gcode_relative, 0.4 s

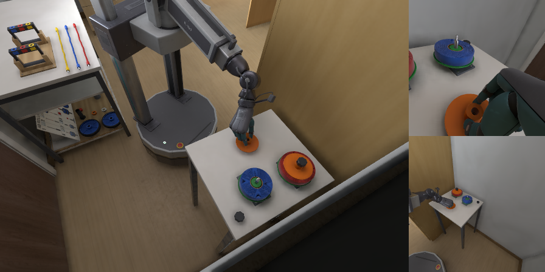R 636 -185 812, 40 2 -92, 5 -100 0, 7, tips 15 27 121, 16 65 123, 7 32 76, -8 29 68, -17 30 59. Base. Camera 775 -644 1528, -33 43 -84, 77 64 2

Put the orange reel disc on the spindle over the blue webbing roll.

G91 G1 X25.6 Y-30.5 Z61.6 A0.0 B0.0 C2.8 S0.0
M100 (middle) 0.1 0.1 -2.6
M100 (ring) 0.1 0.0 -2.2
M100 (little) -0.3 1.0 -1.2
